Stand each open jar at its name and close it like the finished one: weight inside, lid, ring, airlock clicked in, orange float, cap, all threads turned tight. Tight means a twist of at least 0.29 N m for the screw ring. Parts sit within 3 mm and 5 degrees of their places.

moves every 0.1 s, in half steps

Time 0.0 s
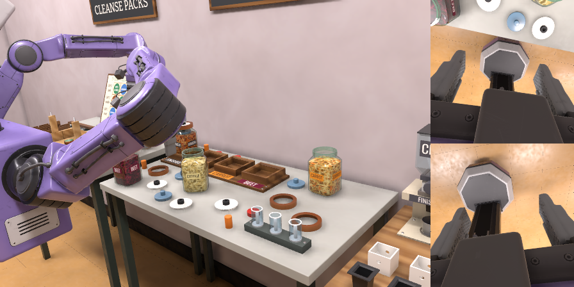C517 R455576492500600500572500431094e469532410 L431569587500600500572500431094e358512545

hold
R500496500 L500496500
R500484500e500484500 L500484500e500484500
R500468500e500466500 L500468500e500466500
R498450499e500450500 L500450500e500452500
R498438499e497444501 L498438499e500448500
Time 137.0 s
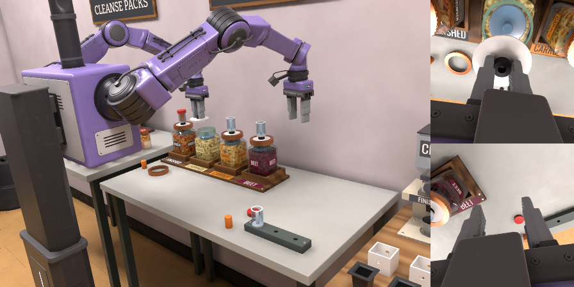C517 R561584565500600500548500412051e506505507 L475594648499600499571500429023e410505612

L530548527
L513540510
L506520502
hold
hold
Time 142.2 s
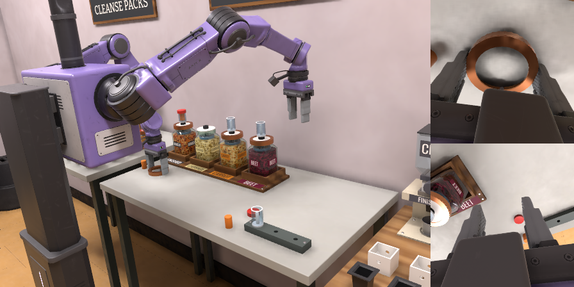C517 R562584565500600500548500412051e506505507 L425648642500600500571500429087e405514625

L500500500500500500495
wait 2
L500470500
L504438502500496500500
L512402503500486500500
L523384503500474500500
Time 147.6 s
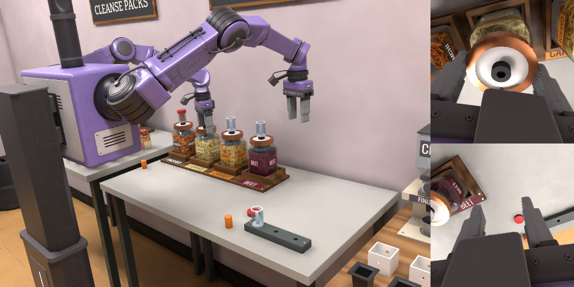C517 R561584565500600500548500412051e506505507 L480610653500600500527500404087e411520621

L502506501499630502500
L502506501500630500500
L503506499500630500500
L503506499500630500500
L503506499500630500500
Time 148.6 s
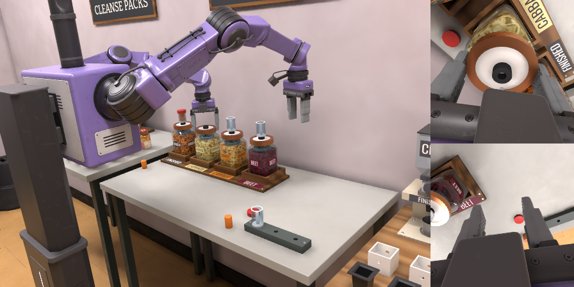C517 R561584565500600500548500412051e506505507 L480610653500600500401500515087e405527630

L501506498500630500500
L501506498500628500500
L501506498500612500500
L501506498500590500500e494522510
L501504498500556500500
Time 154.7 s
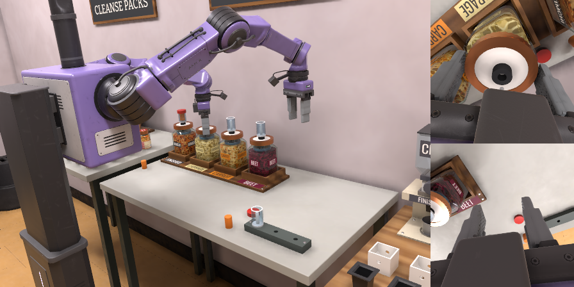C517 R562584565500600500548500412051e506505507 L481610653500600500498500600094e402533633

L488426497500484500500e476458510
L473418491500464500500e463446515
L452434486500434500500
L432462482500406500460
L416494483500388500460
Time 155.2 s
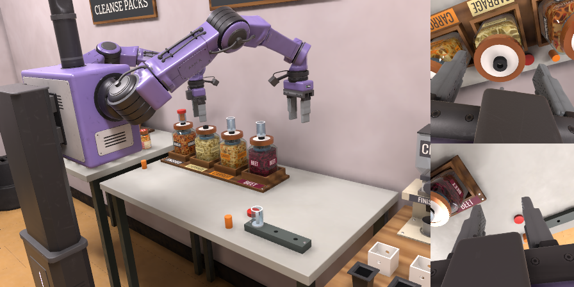C517 R562584565500600500548500412051e506505507 L475597651500600500472500596091e393521636

L412514483499380502468
L410528487497378501500e438454509
L413532490497378501500e444458505
L414536494500378500500e448462500
L415536497499380502500
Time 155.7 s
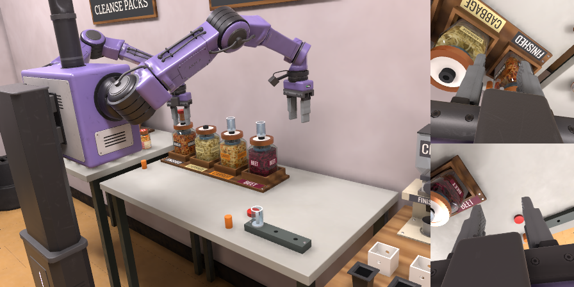C517 R562584565500600500548500412051e506505507 L454601648501600500404500527044e379509638

L413536501499380502500
L413534505500380500500
L414536508500380500500
L415536512500380500500
L416536515499380502500
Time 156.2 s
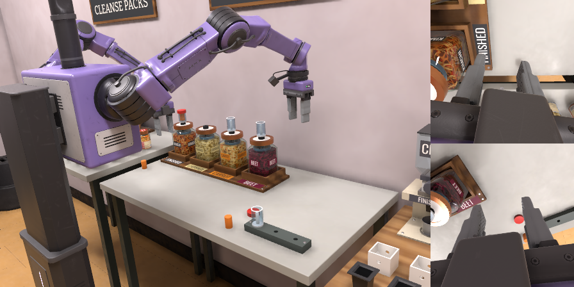C517 R561584565500600500548500412051e506505507 L435609649501600501422501438044e372500635

L416534519499380502500e491474485
L417536522499380502500
L418540526500380500500
L418554531500382500500
L422566532500386500500
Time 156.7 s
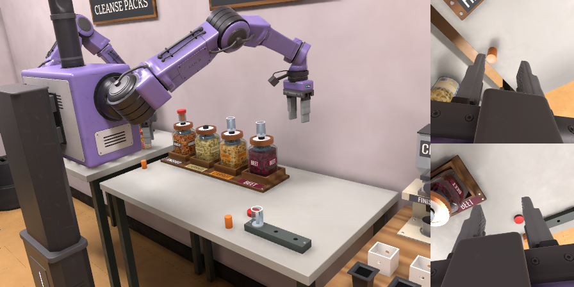C517 R561584565500600500548500412051e506505507 L416619654500600500504500400044e372496632

L439576527500410500500
L459576520500440500500
L479556509500472500500
L492528503
L498506499502498501500
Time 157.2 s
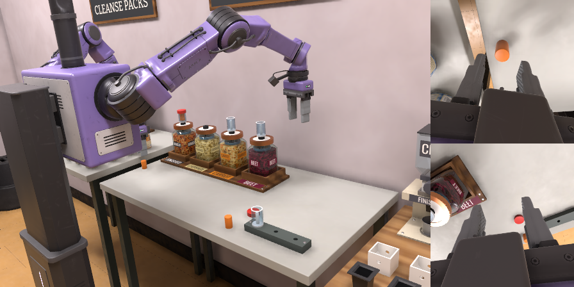C517 R562584565500600500548500412051e506505507 L407633659500600500547499412044e377503635

hold
hold
L500518500
L500538500
L498548499
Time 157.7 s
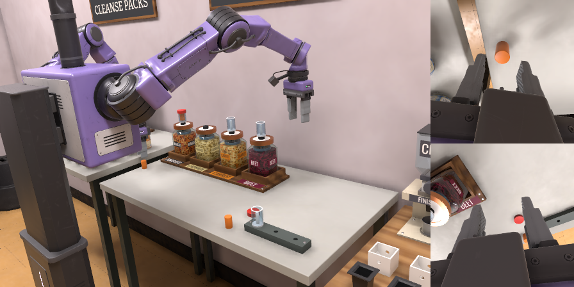C517 R561584565500600500548500412051e506505507 L407635658500600500547500412044e379505636

L498542499
L500526500
L501512498
hold
L500500500500500500471
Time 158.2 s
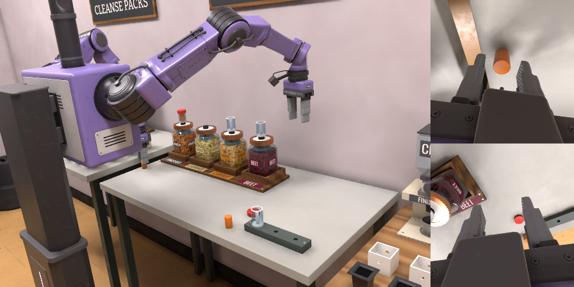C517 R561584565500600500548500412051e506505507 L407641658500600500547500412044e381509637

hold
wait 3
L500500500500500500492
hold
hold
L500470500
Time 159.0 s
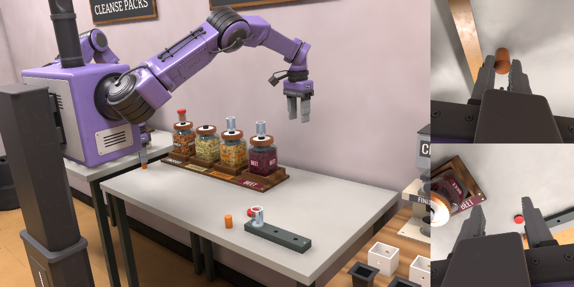C517 R561584565500600500548500412051e506505507 L407641658500600500547500412022e381509637

L500438500
L500402500
L499382497e441422465
L499372497e431420456
L498368499
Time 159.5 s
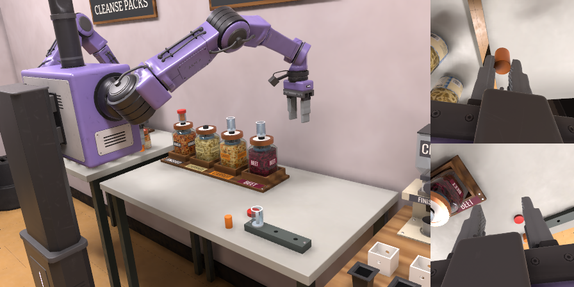C517 R561584565500600500548500412051e506505507 L407617658500600501547500412022e371494631

L498370499
L500368500
L500368500
L500370500
L500386500
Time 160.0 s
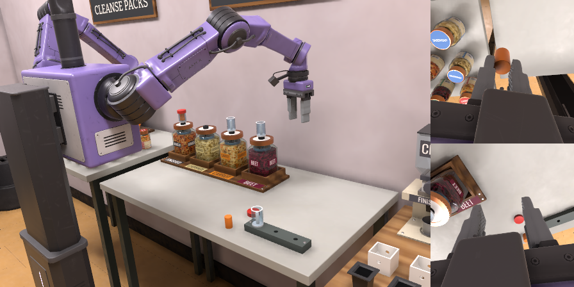C517 R561584565500600500548500412051e506505507 L407588658500600501547500412022e358481618

L500408500
L500444500
hold
hold
hold
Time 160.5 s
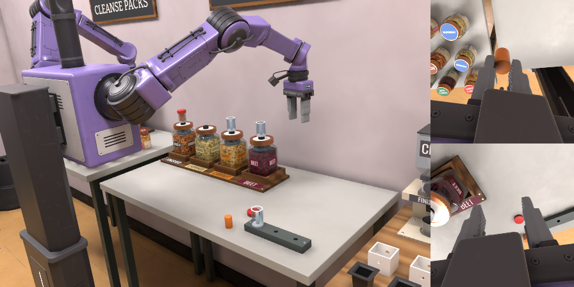C517 R561584565500600500548500412051e506505507 L407579658500600500547500412022e354478612

hold
hold
B501500494
B504500483
B507500469
R505502498 L505500498 B509500456
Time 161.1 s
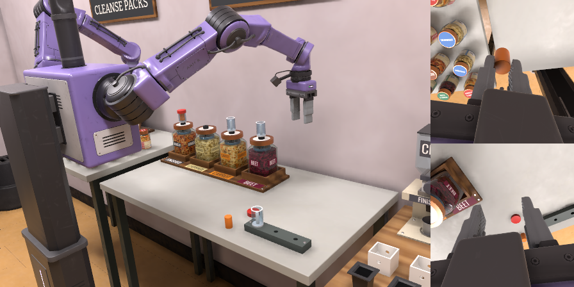C517 R564584558500600500544500410051e506505503 L414579658500600500543500410022e359478615

L507500499 B511499446
R502502494 B513499437
R500500496 L503498497 B515499431
R499500497 B516499426
B516499423
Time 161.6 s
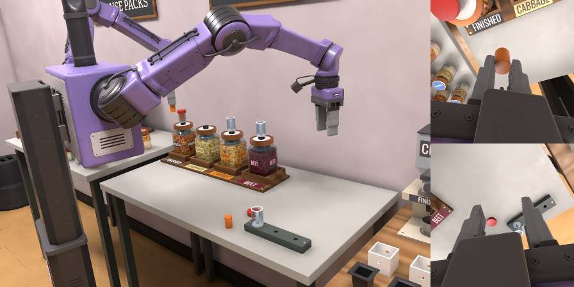C517 R573584525500600500524500403051e504505480 L447579654500600500524500403022e388478624

R501500498 B517499421
B517499422
B516499425
B514499431
B513499439
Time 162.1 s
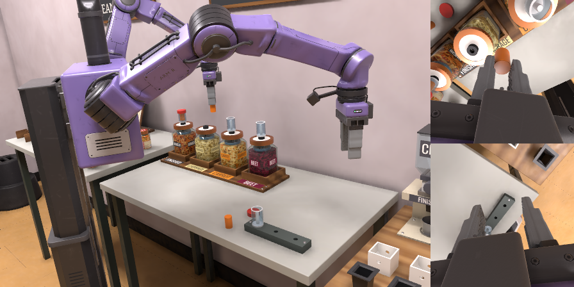C517 R574584474500600500494500400051e496505454 L493579635500600500493500400022e424478625

L497500501 B511499448
R498498504 B509499459
L497500503 B506499471
R500498504 B504500483
R500498506 L496500505
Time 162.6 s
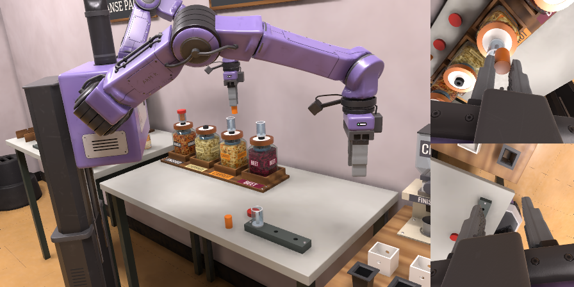C517 R569584452500600500480500402051e489505443 L511579622500600500479500402022e441478622

hold
hold
hold
hold
hold
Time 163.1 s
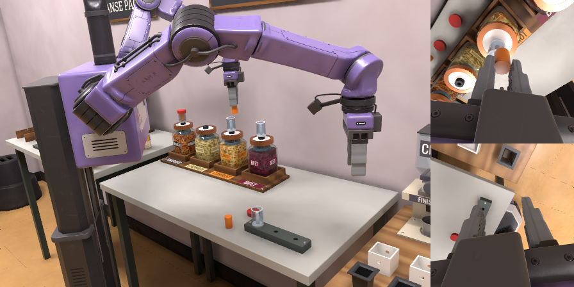C517 R569584452500600500480500402051e489505444 L511579623500600500479500402022e441478622

hold
hold
L490502509
L481504514
L475506518
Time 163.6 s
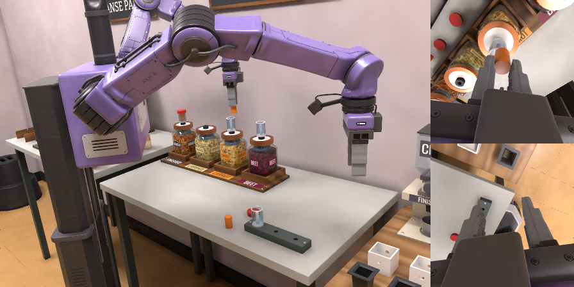C517 R569584452500600500480500402051e489505444 L510579624500600500479500402022e440478623

L475506518
L482504512
L491502505
hold
hold
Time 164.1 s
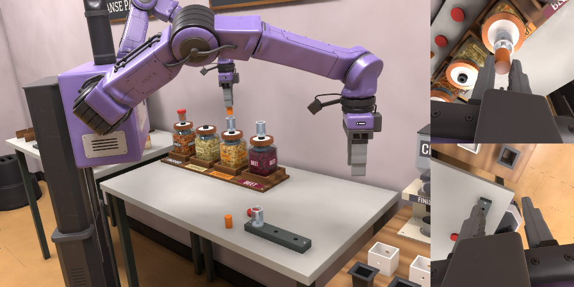C517 R569584452500600500480500402051e489505444 L506580626500600500479500402022e437477624

L501524498
L501548498
L498562499
L500558500498500499512
L500538500
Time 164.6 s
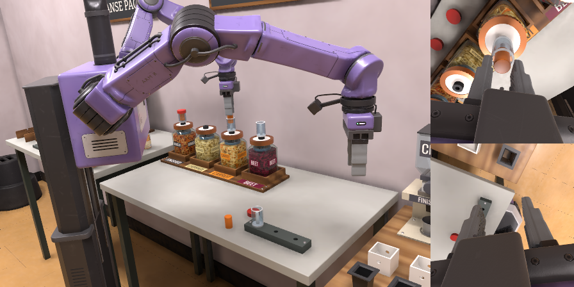C517 R569584452500600500480500402051e489505444 L506588626500600500479500402027e443480625

hold
hold
hold
hold
hold
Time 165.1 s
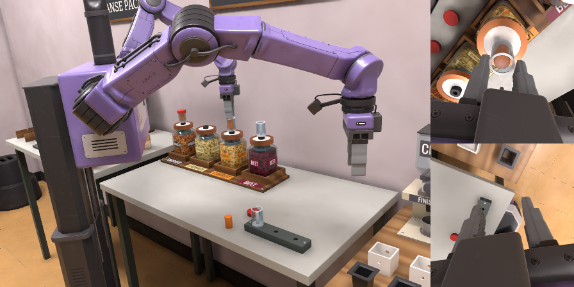C517 R569584452500600500480500402051e489505444 L506591626500600499479500402034e444480625

L500474494500500500503
L499452482
L494454452
L489478422
L487510400e516486457
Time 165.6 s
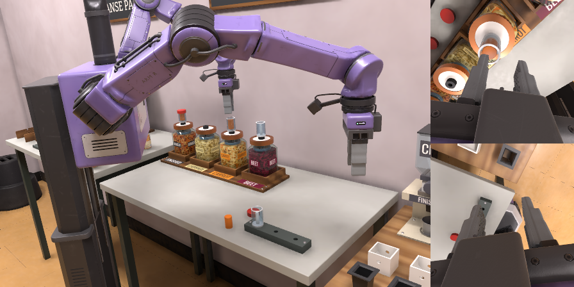C517 R569584452500600500480500402051e489505444 L506585619500600500479500402037e441477621

L491532397e529494460
L494532426e523508501
Le509524547
Le493538584
L499500502e489548595
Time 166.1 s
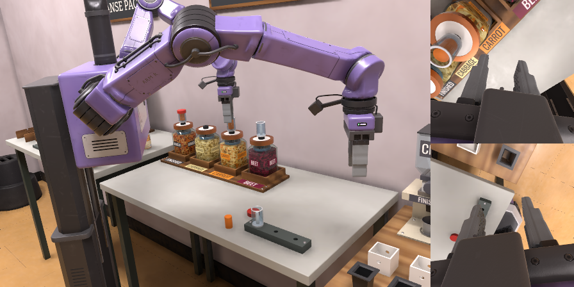C517 R569584452500600500480500402051e489505444 L504589604500600500479500402037e444479623

L499500502e489558595
Le490566591
Le492574588
Le494582582
Le495588576
